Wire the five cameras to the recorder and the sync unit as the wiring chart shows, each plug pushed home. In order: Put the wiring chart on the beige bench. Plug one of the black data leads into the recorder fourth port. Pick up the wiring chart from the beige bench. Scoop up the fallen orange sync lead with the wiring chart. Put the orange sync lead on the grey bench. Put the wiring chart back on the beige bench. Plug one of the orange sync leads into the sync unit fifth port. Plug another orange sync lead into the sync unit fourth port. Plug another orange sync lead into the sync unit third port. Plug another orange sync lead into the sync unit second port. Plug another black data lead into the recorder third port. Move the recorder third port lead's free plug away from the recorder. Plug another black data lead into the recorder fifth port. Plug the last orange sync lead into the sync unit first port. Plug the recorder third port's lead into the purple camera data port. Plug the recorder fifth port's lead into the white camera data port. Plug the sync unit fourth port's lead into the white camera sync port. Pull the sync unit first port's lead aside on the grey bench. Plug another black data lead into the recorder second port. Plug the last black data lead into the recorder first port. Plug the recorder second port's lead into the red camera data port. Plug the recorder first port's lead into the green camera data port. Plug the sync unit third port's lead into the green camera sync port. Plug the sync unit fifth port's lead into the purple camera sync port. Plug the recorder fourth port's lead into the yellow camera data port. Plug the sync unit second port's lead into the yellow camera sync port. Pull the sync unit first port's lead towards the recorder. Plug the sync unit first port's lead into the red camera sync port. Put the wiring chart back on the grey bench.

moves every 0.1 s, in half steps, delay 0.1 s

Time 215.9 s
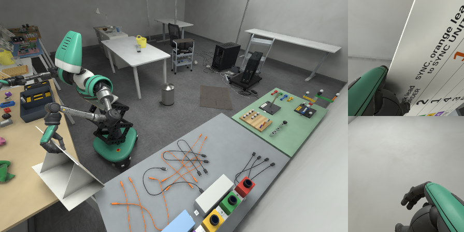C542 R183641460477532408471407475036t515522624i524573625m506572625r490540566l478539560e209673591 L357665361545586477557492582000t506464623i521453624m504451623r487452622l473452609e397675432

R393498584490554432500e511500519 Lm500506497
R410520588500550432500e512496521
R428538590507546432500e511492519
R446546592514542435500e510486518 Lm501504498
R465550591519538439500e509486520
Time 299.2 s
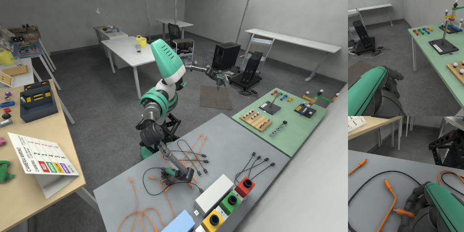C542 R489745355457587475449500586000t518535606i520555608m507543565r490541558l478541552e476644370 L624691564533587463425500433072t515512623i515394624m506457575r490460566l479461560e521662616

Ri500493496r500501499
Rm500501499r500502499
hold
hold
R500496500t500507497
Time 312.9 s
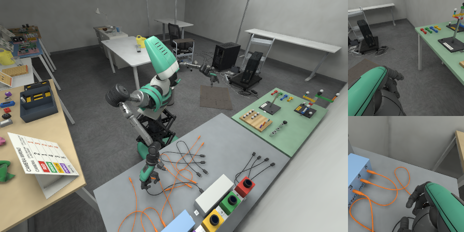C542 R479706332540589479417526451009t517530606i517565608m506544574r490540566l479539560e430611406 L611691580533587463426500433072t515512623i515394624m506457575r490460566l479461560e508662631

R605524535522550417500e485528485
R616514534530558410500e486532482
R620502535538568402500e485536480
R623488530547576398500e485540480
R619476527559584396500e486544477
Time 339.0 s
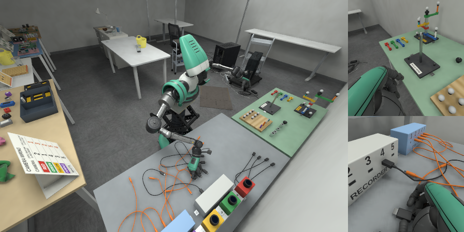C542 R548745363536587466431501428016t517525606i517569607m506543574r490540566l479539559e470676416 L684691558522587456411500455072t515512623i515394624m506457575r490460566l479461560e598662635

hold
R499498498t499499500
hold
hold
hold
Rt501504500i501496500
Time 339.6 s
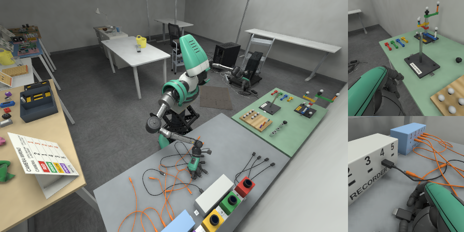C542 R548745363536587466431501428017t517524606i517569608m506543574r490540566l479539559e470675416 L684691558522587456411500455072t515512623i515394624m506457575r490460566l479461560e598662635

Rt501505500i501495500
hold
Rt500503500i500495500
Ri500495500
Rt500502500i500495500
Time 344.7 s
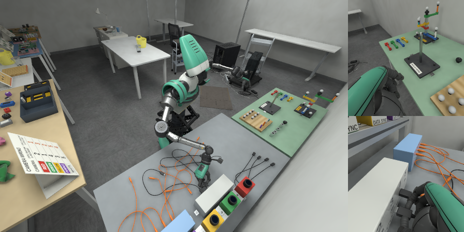C542 R555733343530586459419500441006t518532607i519560609m506545562r490543556l478542551e484682413 L684691558522587456411500455072t515512623i515394624m506457575r490460566l479461560e598662635

hold
hold
R499500498
hold
R499500496
R502500496
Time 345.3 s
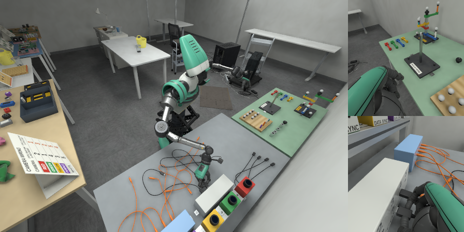C542 R555733343530586459419499441006t518532607i519560609m506545562r490543556l478542551e484682413 L684691558522587456411500455072t515512623i515394624m506457575r490460566l479461560e598662635

R504500495
R504500495
R504498495
R504498495
R504498495
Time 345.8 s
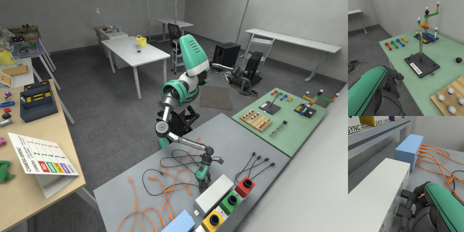C542 R555733342530586459419499441006t517532607i518560609m506545562r490543556l478542551e485683413 L684691558522587456411500455072t515512623i515394624m506457575r490460566l479461560e598662635

hold
hold
R503500498t504520488i505479485
R505500496t504521487i505478484
R506500495t504522487
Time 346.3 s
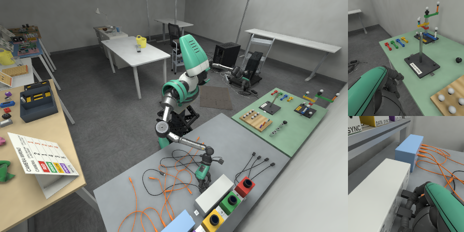C542 R555733342530586459419499441006t517532607i518560609m506545562r490543556l478542551e485683413 L684691558522587456411500455072t515512623i515394624m506457575r490460566l479461560e598662635

R508498491
R510498490
R511500489
R513500487
R515500486
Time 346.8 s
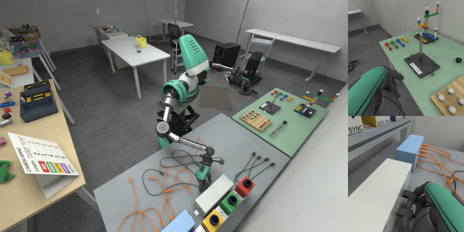C542 R556733341529586459419499441006t516532607i518560609m506545562r490543556l478542551e487683413 L683691558522587455411500455072t515512623i515394624m506457575r490460566l479461560e598662635

R515498486
R515498486
R515500486
hold
R509500493
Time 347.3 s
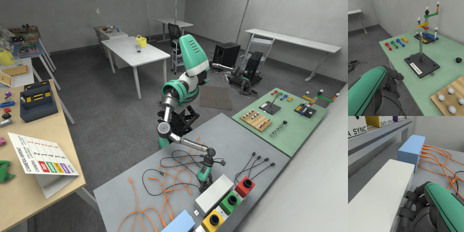C542 R557733339529586458419499441006t516532607i518560609m506545562r490543556l478542551e489684413 L683691558522587455411500455072t515512623i515394624m506457575r490460566l479461560e598662635

R511500491
hold
hold
R511500494497500502500t505518491i504481488
R509500495492500509500t502507497i502492496
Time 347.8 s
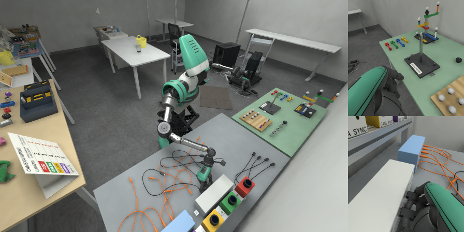C542 R557733339529586458419499441006t516532607i518560609m506545562r490543556l478542551e489684413 L683691558522587455411500455072t515512623i515394624m506457575r490460566l479461560e598662635

R507500499490498513500t500499500i500501500
R506500501491498515500t500498500
R502498503t500497501i499502500
R498492507498500504500t500497500i500501499
R494478512t500495501i500505499m500500501r500499501l500500501
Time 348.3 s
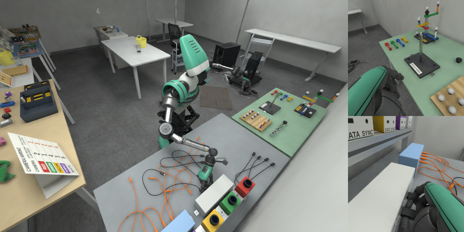C542 R558733339522586453420488441009t516530607i517564610m506545562r490543556l478542551e491685413 L684691558522587456411500455072t515512623i515394624m506457575r490460566l479461560e598662635

R489464516t501497499i500505498m500499505r500498504
R482450522i499504499m500498507r500499503l501498505
R475436527i500500499m500498507r500499507l500499504
R468422537503500498500i500499500m500500506r500499505
R463412547505500494500m500500505r500500504l500500502e440442501
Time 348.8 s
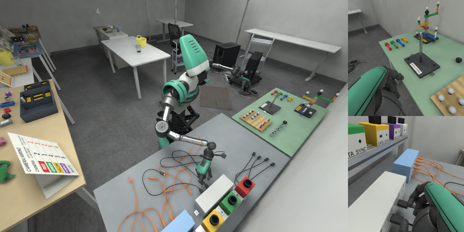C542 R554722345522585453420488441014t517527606i517568608m506543570r490541562l478540556e485681413 L684691558522587456411500455072t515512623i515394624m506457575r490460566l479461560e598662635

R456410554508500491500r500500502
R451416558510500490500r500500502l500500502
R450436559510500490500
R455456556508500491500
R471478535
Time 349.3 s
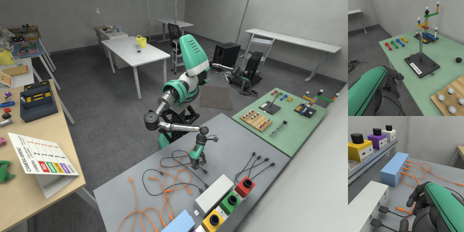C542 R543702359529586458419498441014t517527606i517567608m506543574r490541565l478540558e469665415 L684691558522587456411500455072t515512623i515394624m506457575r490460566l479461560e598662635

R488492514r500500501l501499502
hold
Rl501499501
hold
hold
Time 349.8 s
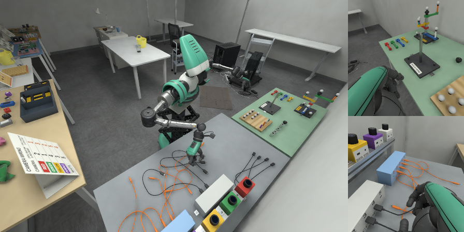C542 R540701362530586459419500441014t517527606i517567608m506543574r490541566l479539560e464660417 L684691557522587456411500455072t515512623i515394624m506457575r490460566l479461560e598662635

B500500499
B498504493
B495512481
B491522467
B487530454
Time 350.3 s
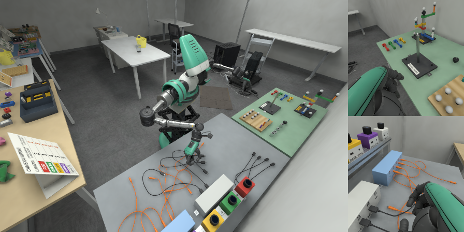C542 R535701364529586459417500444014t517527606i517567608m506543574r490541566l479539560e462660420 L685691554521587455409500458072t515512623i515394624m506457575r490460566l479461560e601662635

B484537443
B483543433
B483547427
B482549424
B481548425
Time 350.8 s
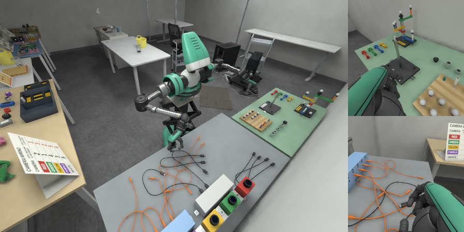C542 R506701386519586453407500463014t517527606i517567608m506543574r490541566l479539560e448660454 L693691541511587451402500479072t515512623i515394624m506457575r490460566l479461560e627662637

B482546428
B483542434
B485537443
B488529454
B492521468
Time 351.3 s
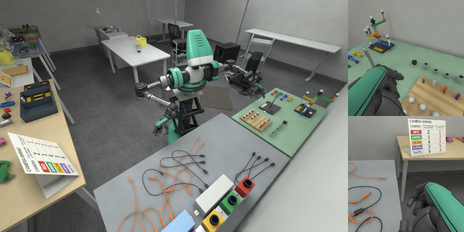C542 R481700416508586450401500484014t517527606i517567608m506543574r490541566l479539560e439660497 L699691524499587450400500501072t515512623i515394624m506457575r490460566l479461560e656662632

B495511482
hold
hold
hold
hold
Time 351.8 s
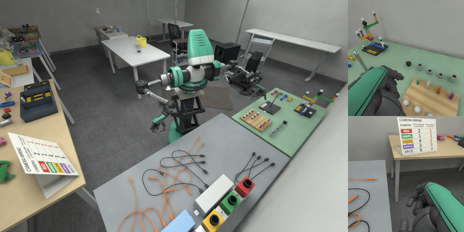C542 R477701422506586450401500489014t517527606i517567608m506543574r490541566l479539560e439660508 L699691520497587450400500506072t515512623i515394624m506457575r490460566l479461560e664662629

hold
hold
hold
R503500497t501499501i500501500
R526502483500496500500t500498501i499502500
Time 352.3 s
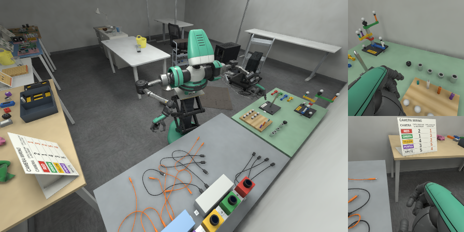C542 R477701422506586450401500489014t517527606i517567608m506543574r490541566l479539560e439660508 L699691520497587450400500506072t515512623i515394624m506457575r490460566l479461560e664662629

R554504468500490500500t500498500i500502500
R578510452500482500500
R590514444500478500500
R593520441500476500500
R595524441500478500500
